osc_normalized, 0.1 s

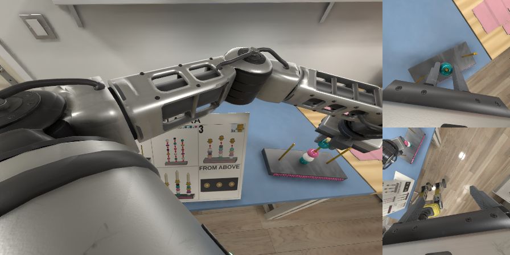R 346 -312 523, 0 0 -100, 0 -100 0, 110. L 589 -76 155, 42 1 -91, 1 -100 0, 30. Base. Head 44 48. Camera 97 55 516, 48 47 -74, 70 -72 0

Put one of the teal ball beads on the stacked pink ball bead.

[0.000, 0.000, 0.000, 0.000, 0.000, 0.000, -1.00, -0.001, -0.001, -0.071, 0.000, 0.000, 0.000, 0.23, 0.000, 0.000, 0.000, 0.000, 0.000]
